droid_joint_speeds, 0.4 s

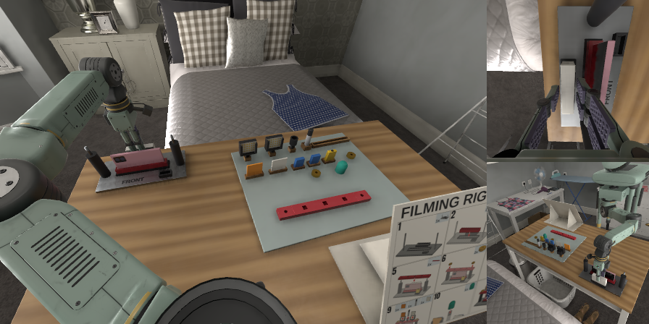R joints -55 101 89 67 80 95 76, 816 228 78, 1 -1 -100, -100 -3 -1, 30. Torso joints 599. Base. Head -12 46. Camera 236 -16 530, 68 -14 -72, -20 -98 0

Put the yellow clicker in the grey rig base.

[0.06, 0.24, -0.16, 0.05, -0.18, 0.22, -0.17, 0.75, 0.000, 0.000, 0.000, 0.000, 0.00, 0.00]
